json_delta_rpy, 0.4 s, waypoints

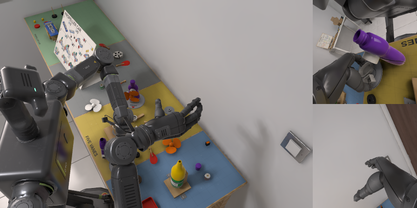R 456 -5 575, 37 90 -24, 92 -31 24, 96, tips 15 -12 123, 21 106 124, 4 106 125, -13 107 122, -28 104 102. L 249 116 38, 21 -13 -97, 50 86 0, 62, tips 14 -7 124, 24 -84 125, 6 -84 125, -10 -43 56, -22 -42 51. Base. Camera 345 -496 1168, 6 64 -77, 100 -10 0

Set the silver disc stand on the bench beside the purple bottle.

{"right": {"position": {"x": 0.2, "y": 0.0, "z": -0.1}, "thumb": {"thumb_x": 0.0, "thumb_y": 0.1, "thumb_z": 0.0}}, "left": {"position": {"x": 0.7, "y": 0.6, "z": -1.8}, "grip": 0.50, "thumb": {"thumb_x": 2.0, "thumb_y": -20.0, "thumb_z": -2.0}, "index": {"index_x": -0.7, "index_y": 9.9, "index_z": -0.5}, "middle": {"middle_x": -0.1, "middle_y": 9.1, "middle_z": -1.2}, "ring": {"ring_x": -0.2, "ring_y": -0.2, "ring_z": -0.1}, "little": {"little_x": 0.4, "little_y": 0.0, "little_z": -0.1}}}
